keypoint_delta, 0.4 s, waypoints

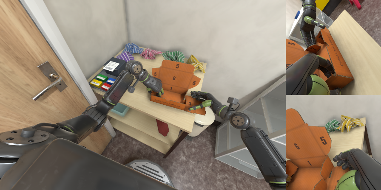R 271 492 356, -80 50 32, 37 0 93, 96, tips 15 -13 123, 21 102 125, 4 97 126, -13 95 121, -28 95 107. L 68 513 417, 8 97 23, -95 0 32, 21, tips 14 -29 123, 23 -66 125, 6 -64 124, -10 -41 59, -21 -40 55. Base. Camera 1334, 0 78 63, 100 0 0

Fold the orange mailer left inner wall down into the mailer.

R500501500510500526489499474t500518502i500486501m500490500r500493500l500494502 L499498507513502484480502495t504477493i499511497m499511497r499499500l500500499
